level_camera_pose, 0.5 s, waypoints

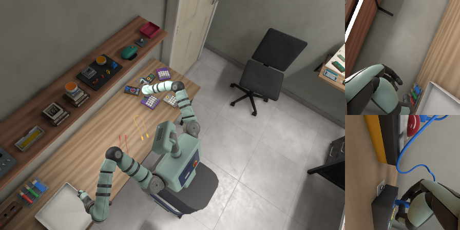R -53 1492 1097, 39 58 72, -82 -13 55, 0, tips 12 32 89, 15 46 93, 5 38 53. L -348 1291 126, -45 89 2, 62 33 -71, 14, tips 14 -21 90, 14 -58 91, 5 -36 62. Base. Camera 1533, 10 88 46, 99 -12 0
R487873524539558572418487555000t500500500i500500500m500500500 L413823281455589502562533429014t500500500i500500500m500500500 B500500500

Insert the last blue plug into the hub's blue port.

R487876525539558571418488555000t506518488i505479483m500500501
